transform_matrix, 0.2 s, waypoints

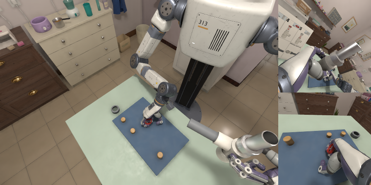R 479 -55 817, 25 37 -89, 71 -70 -9, 22, tips 17 21 107, 17 72 108, 6 43 74, -10 40 66, -22 39 60. L 502 235 1103, -17 -97 -18, -98 14 12, 44, tips 10 -16 124, 23 -74 125, 7 -76 125, -10 -42 56, -22 -41 51. Base. Camera 720 55 1529, -44 -35 -83, -57 82 -4
right matrix: 0.662 0.706 0.253 0.479 0.606 -0.702 0.373 -0.055 0.441 -0.093 -0.893 0.817; gripper: 0.022; thumb: 0.017 0.021 0.107; index: 0.017 0.072 0.108; middle: 0.006 0.043 0.074; ring: -0.010 0.040 0.066; little: -0.022 0.039 0.060
left matrix: 0.093 -0.982 -0.165 0.502 -0.194 0.145 -0.970 0.235 0.977 0.122 -0.177 1.103; gripper: 0.044; thumb: 0.010 -0.016 0.124; index: 0.023 -0.074 0.125; middle: 0.007 -0.076 0.125; ring: -0.010 -0.042 0.056; little: -0.022 -0.041 0.051
base: 0.000 0.000 0.000

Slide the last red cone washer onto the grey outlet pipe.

right matrix: 0.586 0.786 0.199 0.479 0.723 -0.618 0.309 -0.055 0.365 -0.037 -0.930 0.816; little: -0.022 0.040 0.060
left matrix: 0.093 -0.982 -0.165 0.502 -0.193 0.145 -0.970 0.235 0.977 0.122 -0.176 1.104; gripper: 0.029; thumb: 0.018 -0.057 0.111; index: 0.021 -0.055 0.120; middle: 0.006 -0.057 0.119; ring: -0.010 -0.043 0.056; little: -0.021 -0.041 0.051
